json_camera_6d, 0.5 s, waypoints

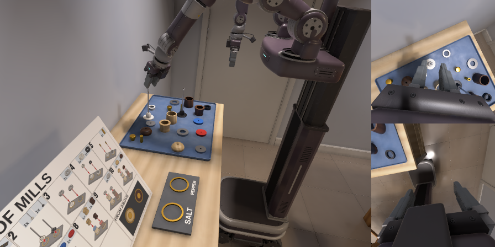R 258 -344 1298, -7 85 52, 15 -50 85, 94. L -157 -178 1039, -41 55 73, 70 -32 64, 30. Base. Camera 1431, 8 -85 -52
{"right": {"position": [0.258, -0.344, 1.298], "rotation": [-0.985, -0.144, 0.094, 0.155, -0.504, 0.850], "gripper": 0.094}, "left": {"position": [-0.157, -0.178, 1.039], "rotation": [-0.584, -0.773, 0.248, 0.698, -0.322, 0.639], "gripper": 0.030}, "base": [0.000, 0.000, 0.000]}

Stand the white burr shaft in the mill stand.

{"right": {"position": [0.258, -0.344, 1.298], "rotation": [-0.985, -0.144, 0.094, 0.155, -0.504, 0.850], "gripper": 0.094}, "left": {"position": [-0.170, -0.110, 1.085], "rotation": [-0.599, -0.771, 0.217, 0.677, -0.343, 0.651], "gripper": 0.030}, "base": [0.000, 0.000, 0.000]}
